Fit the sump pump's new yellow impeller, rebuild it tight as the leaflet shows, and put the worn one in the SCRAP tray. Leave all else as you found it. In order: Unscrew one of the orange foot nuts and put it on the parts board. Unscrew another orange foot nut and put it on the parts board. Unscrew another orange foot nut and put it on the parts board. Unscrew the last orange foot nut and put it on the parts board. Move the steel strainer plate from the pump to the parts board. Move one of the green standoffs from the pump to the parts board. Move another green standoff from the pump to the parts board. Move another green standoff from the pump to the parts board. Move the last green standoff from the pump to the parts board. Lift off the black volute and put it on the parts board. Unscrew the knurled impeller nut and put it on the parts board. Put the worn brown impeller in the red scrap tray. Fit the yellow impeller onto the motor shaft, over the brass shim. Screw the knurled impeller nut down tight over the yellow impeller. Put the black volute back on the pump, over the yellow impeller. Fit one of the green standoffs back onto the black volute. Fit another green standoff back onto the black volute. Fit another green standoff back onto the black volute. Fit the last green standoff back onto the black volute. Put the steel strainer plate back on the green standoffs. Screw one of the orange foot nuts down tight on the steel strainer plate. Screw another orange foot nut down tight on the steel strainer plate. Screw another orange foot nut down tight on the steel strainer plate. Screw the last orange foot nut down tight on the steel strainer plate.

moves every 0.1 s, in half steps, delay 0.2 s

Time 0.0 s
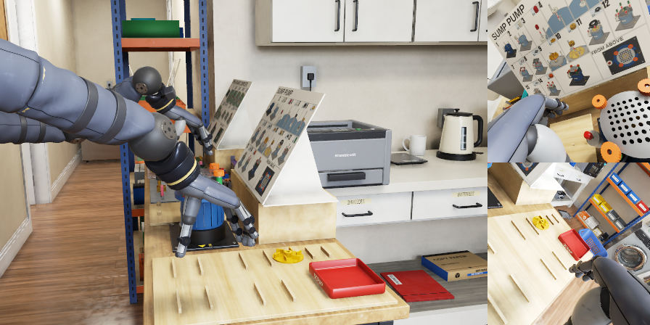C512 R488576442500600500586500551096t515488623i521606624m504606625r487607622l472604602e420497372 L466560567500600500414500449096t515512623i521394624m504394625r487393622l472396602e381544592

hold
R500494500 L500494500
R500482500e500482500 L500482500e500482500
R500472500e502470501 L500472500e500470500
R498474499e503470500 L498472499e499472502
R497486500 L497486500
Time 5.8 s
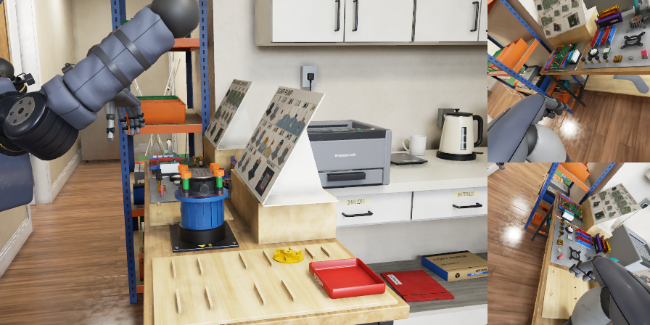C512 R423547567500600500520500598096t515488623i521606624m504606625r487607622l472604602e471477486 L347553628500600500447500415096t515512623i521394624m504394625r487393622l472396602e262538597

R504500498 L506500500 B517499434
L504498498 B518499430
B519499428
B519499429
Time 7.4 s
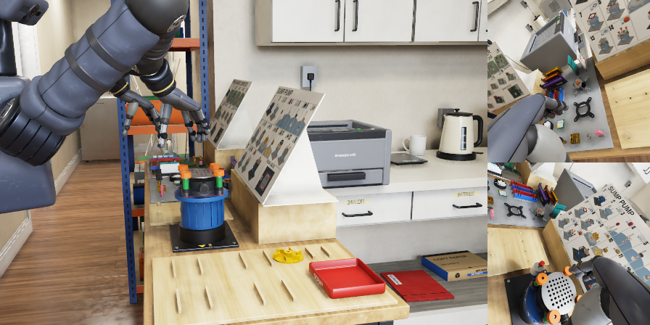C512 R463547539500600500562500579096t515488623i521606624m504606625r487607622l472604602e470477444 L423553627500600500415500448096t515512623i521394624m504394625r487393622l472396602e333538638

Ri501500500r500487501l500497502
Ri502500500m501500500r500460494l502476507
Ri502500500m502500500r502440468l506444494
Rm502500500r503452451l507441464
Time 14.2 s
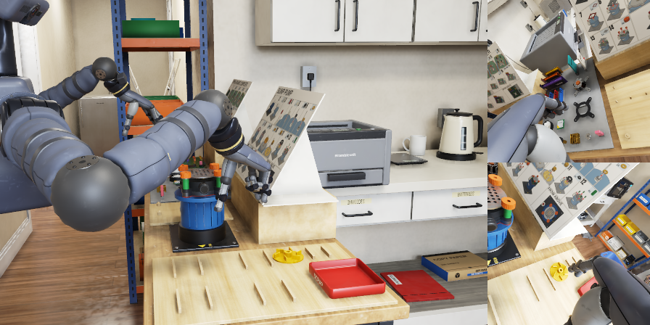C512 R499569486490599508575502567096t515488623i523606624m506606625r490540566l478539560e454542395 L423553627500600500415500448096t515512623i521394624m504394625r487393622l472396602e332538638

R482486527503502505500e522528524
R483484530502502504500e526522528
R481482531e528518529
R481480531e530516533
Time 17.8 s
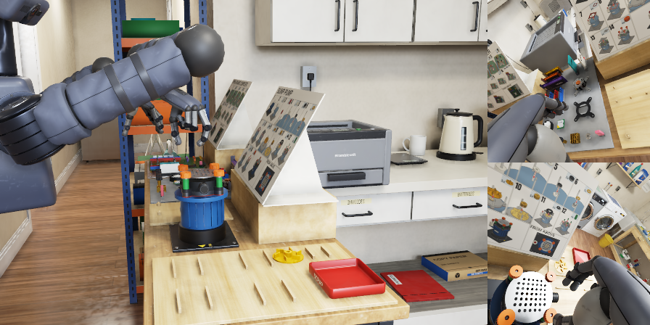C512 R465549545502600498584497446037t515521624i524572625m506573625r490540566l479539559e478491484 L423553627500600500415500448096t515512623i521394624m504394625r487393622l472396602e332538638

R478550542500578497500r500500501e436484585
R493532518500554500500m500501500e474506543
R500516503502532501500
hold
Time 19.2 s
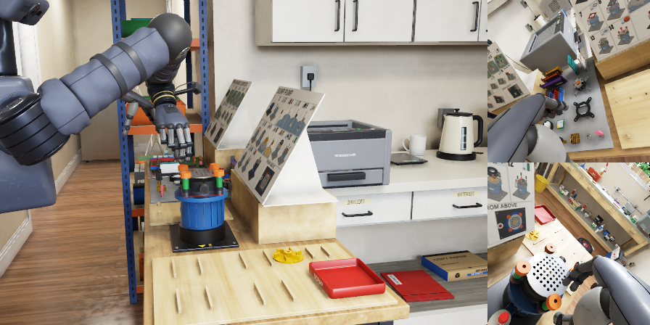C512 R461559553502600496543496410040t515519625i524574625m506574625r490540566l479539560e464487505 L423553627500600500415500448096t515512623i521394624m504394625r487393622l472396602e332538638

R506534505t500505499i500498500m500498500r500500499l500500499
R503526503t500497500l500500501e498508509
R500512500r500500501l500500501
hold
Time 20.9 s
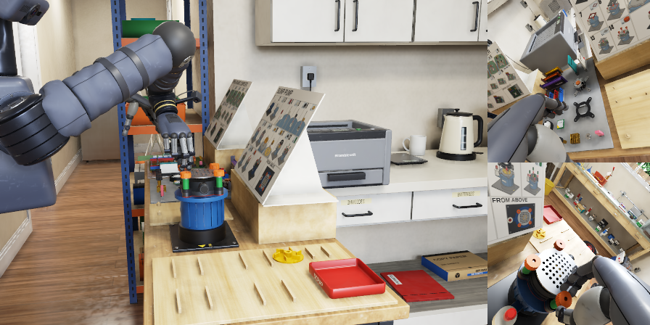C512 R463565554503600497556496417021t515528625i524564626m506563625r490540566l479539560e466490505 L423553627500600500415500448096t515512623i521394624m504394625r487393622l472396602e332538638

R500500500500390500500t500509498r500500497l501500497
R500498497500388500500i499495498m500496498r500500497
R500498497500388500500t499509497i499494498m500495498r500500497l501501498
R501500498500388500500t499511497r500500497l501500498
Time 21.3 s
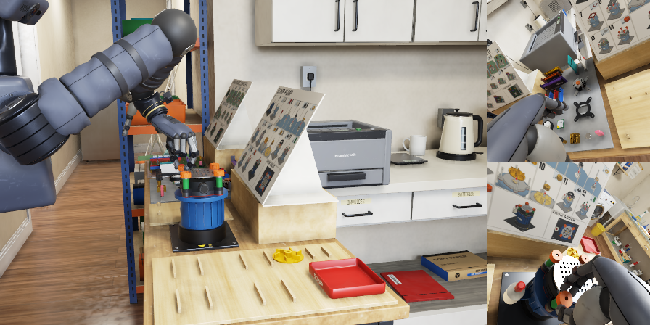C512 R463565554504600499597496478019t516530624i524563626m506564625r490540563l479539557e471485492 L423553627500600500415500448096t515512623i521394624m504394625r487393622l472396602e332538638

R501498498500388500500r500500497l500500498
R501498498500390500500l500500498e539530383
R501500498502398501500r500501497l500500498
R501498498502406501500e521534410
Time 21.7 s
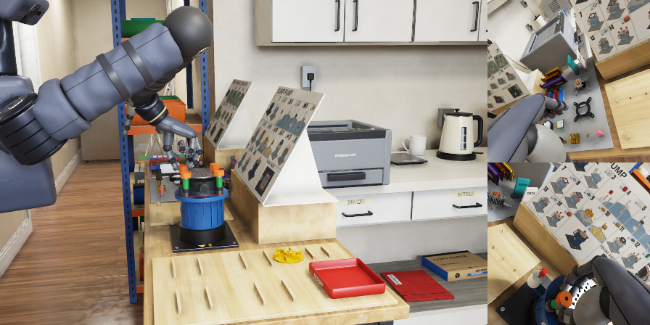C512 R463565554503600502580496559018t516530624i524563625m506564625r490540559l479540554e480490469 L423553627500600500415500448096t515512623i521394624m504394625r487393622l472396602e332538638

R502498501502416501500l500501498
R502500501502428501500
R502498501502434501500r499501499
R502498501500436500500t499509498i499496499l500501499
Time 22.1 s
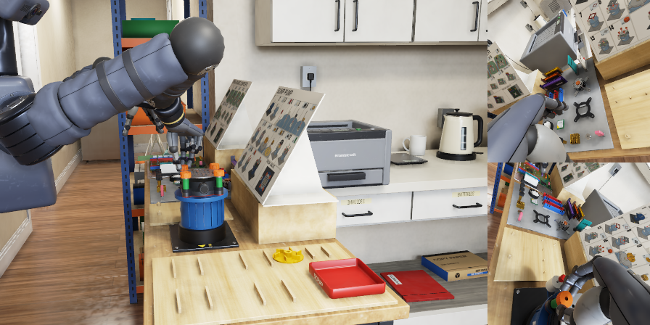C512 R463565553501600503525496597018t516530624i524563625m506564625r491541557l479540552e483496454 L423553627500600500415500448096t515512623i521394624m504394625r487393622l472396602e332538638

R502498501500434500500t499507498m500497498r499502499e522568490
R502498501500432500500t500508498m500496498e530602499
R502500501500432500500t500511497e527610515
R502500501500418500500t500512497i499495499e519612545
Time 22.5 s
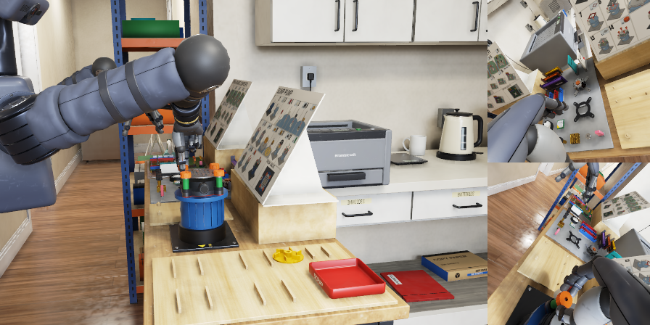C512 R463565553500600503476497597019t515529624i524562625m506563625r490542556l478542551e487510452 L423553627500600500415500448096t515512623i521394624m504394625r487393622l472396602e332538638

R502500501500400500500
R500500503499390502500t499511497
R499500502498386499500m500495498
R499500502498384499500e485506613
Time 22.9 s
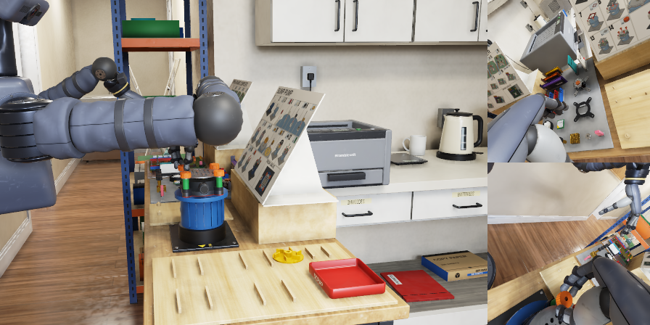C512 R463565553497600503421496561018t516530624i524563626m506563625r490543556l478542551e490528465 L423553627500600500415500448096t515512623i521394624m504394625r487393622l472396602e332538638

R499500502498384499500e474488614
R497500503498386499500e468474609
R496498502497386497500e461442595
R496498502497386497500e453412586
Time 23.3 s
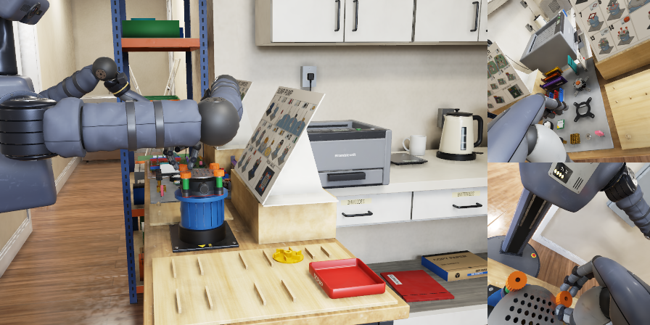C512 R463565553496600501402496480018t516530624i523563626m506563624r490543556l478542551e486527488 L423553627500600500415500448096t515512623i521394624m504394625r487393622l472396602e332538638

R496498502497386497500t497511497m500496499e445404574
R497498500498386496500e442406559
R497498500498388496500e448422543
R497498500497420497500e467454524
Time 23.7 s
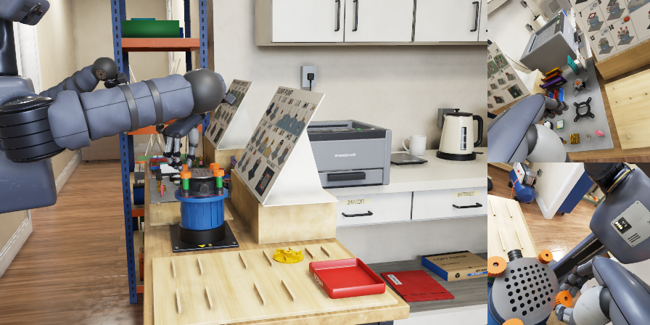C512 R463565554497600498451497413018t517530624i524563626m506563625r490543556l478542551e476508503 L423553627500600500415500448096t515512623i521394624m504394625r487393622l472396602e332538638

R498498499497464497500
hold
hold
R498498499498502499500t497509497
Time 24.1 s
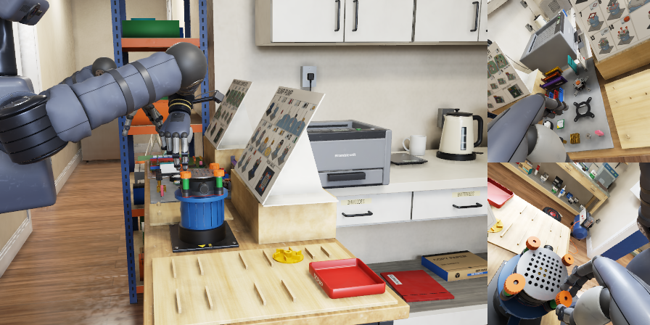C512 R463565554499600496496496400018t516530624i524563626m506563625r490543556l478542551e472502506 L423553627500600500415500448096t515512623i521394624m504394625r487393622l472396602e332538638

R498498499498508499500t499504499i500498499m500498499
R498500499500526497500t500499500i500501500m500501500
R498500499500548497500t500498500i500502500m500502500e506504492
R498498499498576499500t500497500i500503500m500503500
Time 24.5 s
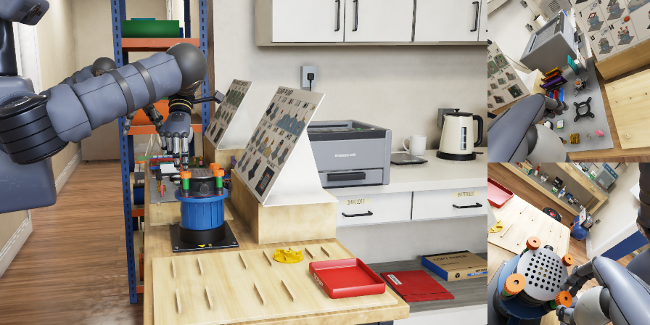C512 R463565554499600496491496400019t516529624i524563626m506564625r490543556l478542551e472503506 L423553627500600500415500448096t515512623i521394624m504394625r487393622l472396602e332538638

R501498498500600500500t500497500i500503500m500504500e525506464
R503500497500610500500t500497500i500505500m500504500r500499502l500499501
R504500495500614500500i500503500r500498506l501498505
R503500497500614500500r500500505l500499504e552530408
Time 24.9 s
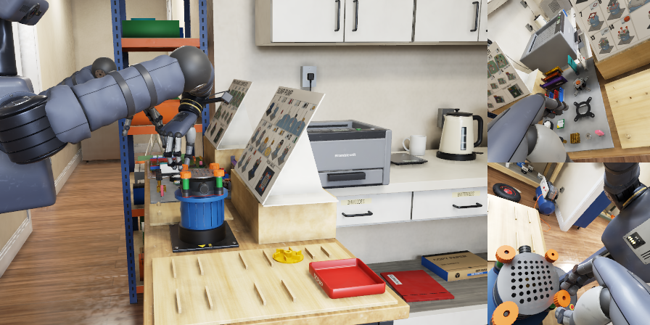C512 R462565554498600497434496425027t515526624i524567626m506568625r490543556l478542551e477504499 L423553627500600500415500448096t515512623i521394624m504394625r487393622l472396602e332538638

R501498498500614500500r500499503l501498503e551542394
R503500497500614500500m501500500r500498504l501499504
R501500496500612500500e520490386
R500498497501612498500l500501503
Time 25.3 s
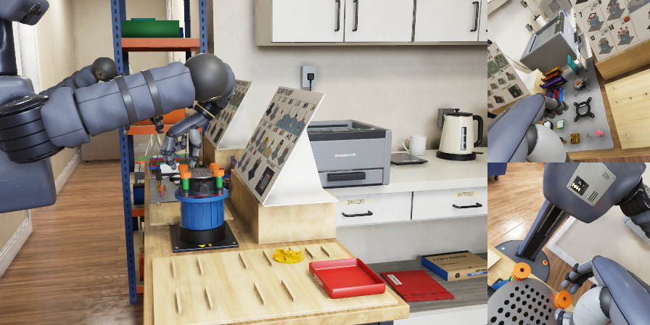C512 R463565554496600500400496501030t515524624i524570626m506569625r490541561l478539556e486510477 L423553627500600500415500448096t515512623i521394624m504394625r487393622l472396602e332538638

R497498497501612498500r500500502l500500501e491448403
R497500497503606500500r500501501l500500501e474426428
R498500499503598500500r500501501
R498500499503574500500e452404486
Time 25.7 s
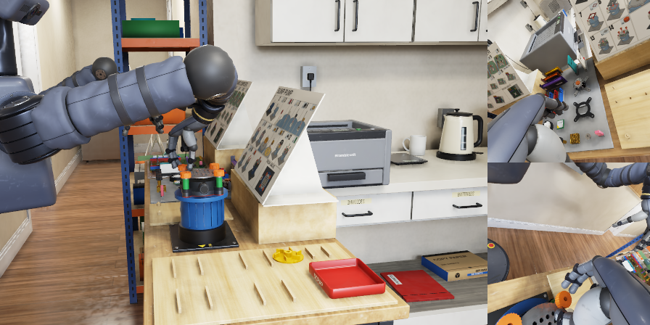C512 R463565554498600502442497581030t515524624i524570626m507569625r490540565l479539559e484498458 L423553627500600500415500448096t515512623i521394624m504394625r487393622l472396602e332538638

R498498499501544498500
R498500499500526500500
R500500500500520500500
R501500498500518500500
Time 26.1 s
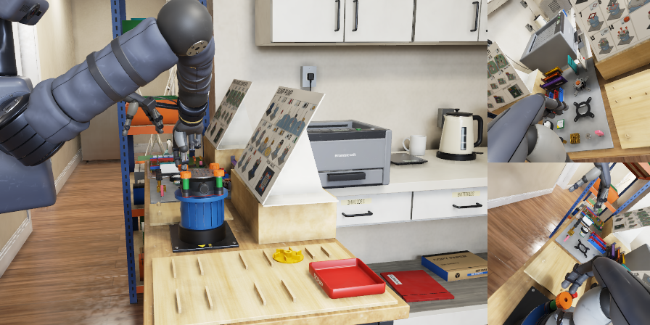C512 R463564554499600504477496597030t515524624i524570626m507569625r490540566l478539560e476482457 L423553627500600500415500448096t515512623i521394624m504394625r487393622l472396602e332538638

R498500499498518499500
R498500499498518499500
R500500500501520498500
R500500500501520498500
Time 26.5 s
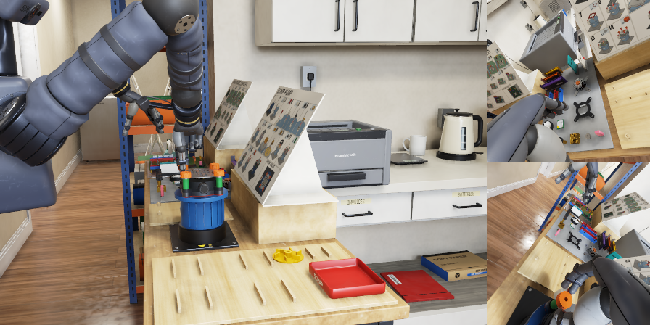C512 R463564554500600504491496600030t515524624i524570626m507569625r490540566l478539560e469473462 L423553627500600500415500448096t515512623i521394624m504394625r487393622l472396602e332538638

R501500498500520500500e458464528
R501500498498520499500e473480516
R501500498498520499500e481486513
R498500499500522500500e485488511
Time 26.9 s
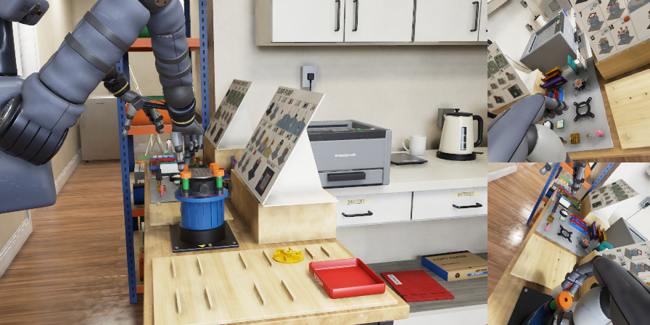C512 R463565553500600504507496600030t515524624i524570626m507569625r490540566l478539560e460465467 L423553627500600500415500448096t515512623i521394624m504394625r487393622l472396602e332538638

R497500500502524501500
R499498502502526501500
R502500501500526500500
R503500500500524500500
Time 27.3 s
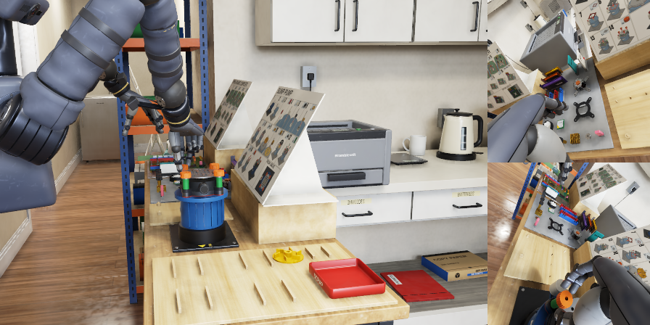C512 R462565554501600504523496597030t515524624i524570626m507569625r490540566l478539560e461466467 L423553627500600500415500448096t515512623i521394624m504394625r487393622l472396602e332538638

R500498500500524500500
R497500500500524500500
R497500500500526500500
R500500500500536500500
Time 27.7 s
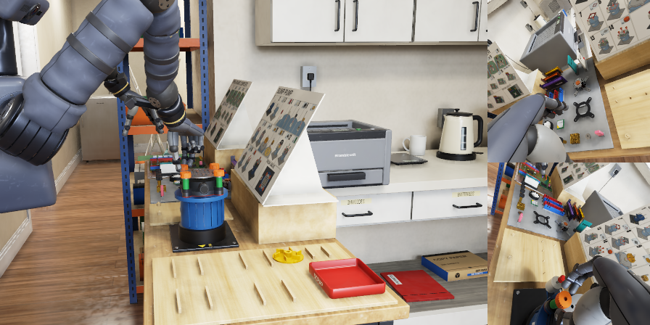C512 R463564554502600504541496591030t515524624i524570626m507569625r490540566l478539560e463468467 L423553627500600500415500448096t515512623i521394624m504394625r487393622l472396602e332538638

R502500501500566500500e473486550
R500500503500594500500e483502572
R497500503498608499500e521540578
R499502502500612500500e542572583
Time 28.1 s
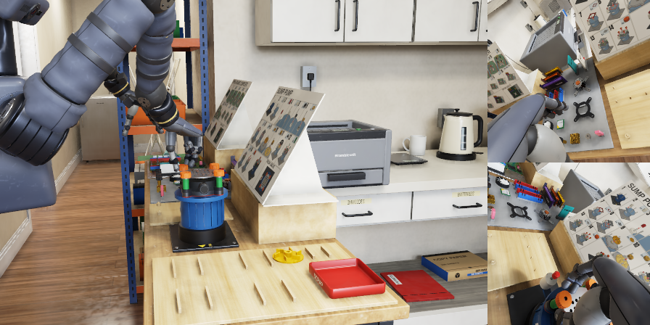C512 R463564553503600503574496567030t515524624i524570626m507569625r490540566l478539560e460467477 L423553627500600500415500448096t515512623i521394624m504394625r487393622l472396602e332538638

R501502498500612500500e520560588
R501502498499612502500
R497500500497614500500
R496500502497614500500
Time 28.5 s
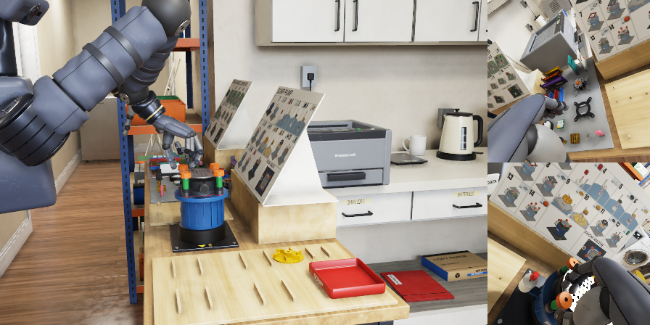C512 R463564554504600501599496490030t515524624i524570626m507569625r490540566l478539560e465479494 L424553627500600500415500448096t515512623i521394624m504394625r487393622l472396602e332538638

R499502502499612502500e513562550
R503502500502602501500
R504502498500560500500
R500500500500520500500
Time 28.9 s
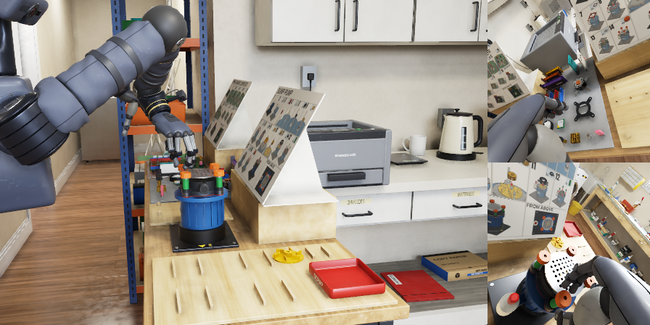C512 R462564554503600497558496418030t515524624i524570626m507569625r490540566l478539560e465489506 L423553627500600500415500448096t515512623i521394624m504394625r487393622l472396602e332538638

R496500499500502500500
R498500499
Rt500505500i500493500m500495500
Re507508498
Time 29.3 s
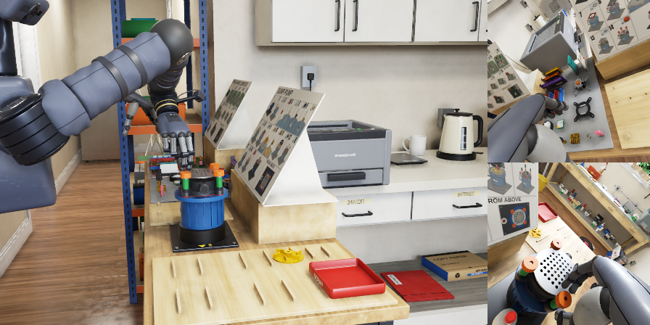C512 R462564554502600496543496410030t515524624i524570626m507569625r490540566l478539560e465490507 L423553627500600500415500448096t515512623i521394624m504394625r487393622l472396602e332538638

R500500500499498502500t500505500i500493499m500495500
R498500499499494502500t500505500i500493499m500495500
R498500499500490500500t499500500i500498500m500495500
R498500499500472500500t500503499i499498499m500499499
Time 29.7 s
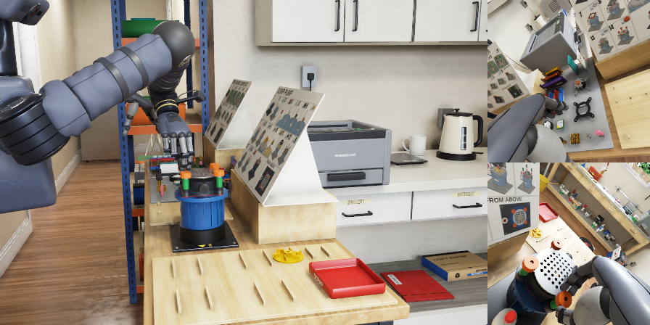C512 R463565554502600496544496410021t515528625i524563626m507564625r490540566l478539560e466491506 L423553627500600500415500448096t515512623i521394624m504394625r487393622l472396602e332538638

R497500500500450500500t500509497i498496498m499498498r500500498l500500498e511498483
R499500502502422501500t500510497i499495498r500500497l501500497
R500500500502398501500m500497499r500500497
R500498497501388498500t500509498i499493498m500496499r500500497l501501497
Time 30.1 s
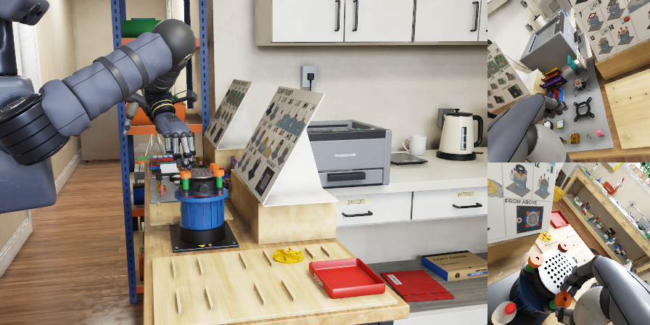C512 R463565554502600497574496433019t516530624i524564625m506563625r490540564l479539558e468490502 L423553627500600500415500448096t515512623i521394624m504394625r487393622l472396602e332538638

R498498499501388498500t501510497i499492498m500495498r500500497e529482425
R500500500500390500500t501511497r500500497l500501498
R500498500500388500500r500501497l500500498e540506397
R500498500500388500500l500500498
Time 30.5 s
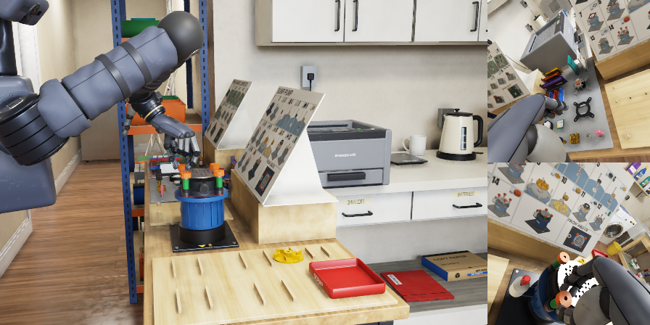C512 R463565554504600500600496502018t515530624i524563625m506563625r490540561l479540555e474487486 L423553627500600500415500448096t515512623i521394624m504394625r487393622l472396602e332538638

R498498499500390500500t501511497r500501497l500501498e537530385
R498498499500398500500
R498500499502406501500
R500498500502416501500r500501499l500501499e510528435
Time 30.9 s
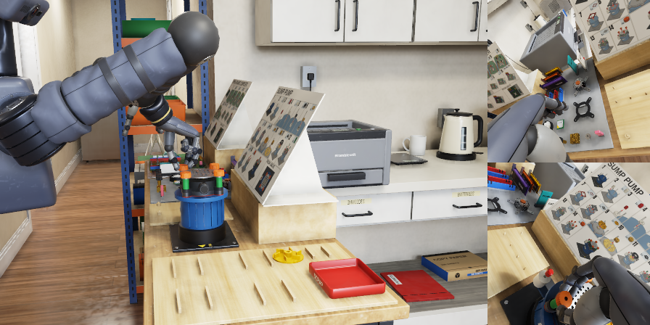C512 R463565553503600502566496575018t515530624i524563626m506563625r490541557l478541552e482493463 L423553627500600500415500448096t515512623i521394624m504394625r487393622l472396602e332538638

R500498500502428501500
R499498502500434500500
R499498502500436500500
R499498502502434501500e524574494
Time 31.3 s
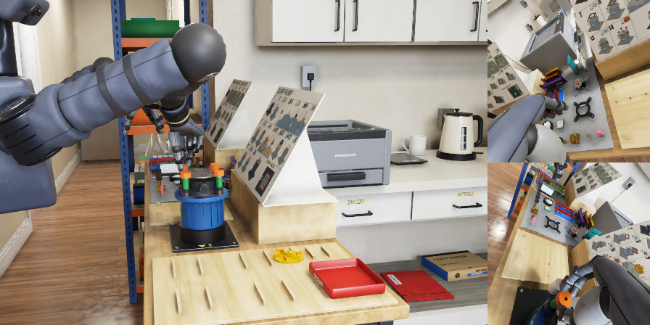C512 R463565553500600503505497600018t515529624i524562625m506563625r490542556l478542551e484499452 L423553627500600500415500448096t515512623i521394624m504394625r487393622l472396602e332538638

R499498502500430500500t501510498i499494498m500497499r499501499e530604505
R500500500500426500500t502512497m500497499
R500500500500418500500
R498498499500408500500t501512497m500496499
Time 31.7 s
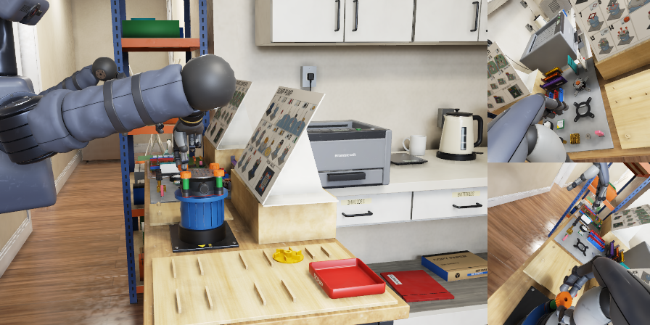C512 R463565554498600503455496589018t515529624i524562625m506563625r490543556l478542551e489516454 L423553627500600500415500448096t515512623i521394624m504394625r487393622l472396602e332538638

R497500500500398500500i498493498
R499500502500392500500e494522603
R499498502500388500500
R497498500498386499500e477500611
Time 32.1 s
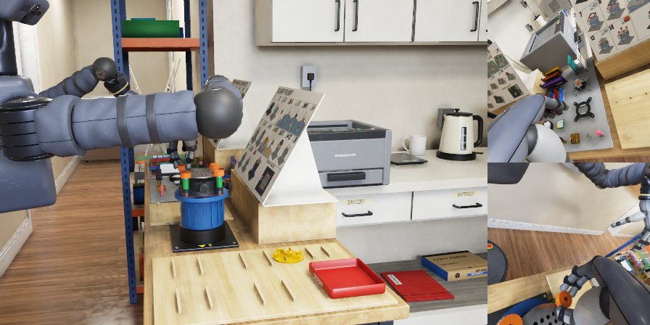C512 R463565554496600502410496544018t515529624i524562625m506563625r489543556l478542551e490524470 L423553627500600500415500448096t515512623i521394624m504394625r487393622l472396602e332538638

R497500500498386499500
R497500500500386497500e462460601
R497500500500386497500e454424585
R497498500498388496500e446406573
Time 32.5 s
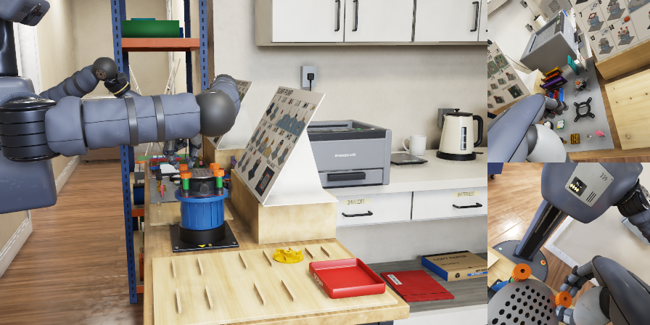C512 R463565554495600499408495461018t516529624i523562625m506562625r489543556l478542551e484522493 L423553627500600500415500448096t515512623i521394624m504394625r487393622l472396602e332538638

R497498500498388496500e442408559
R498498499500386497500e448422543
R498498499500416497500t498512497e465450526
R500498500500462497500
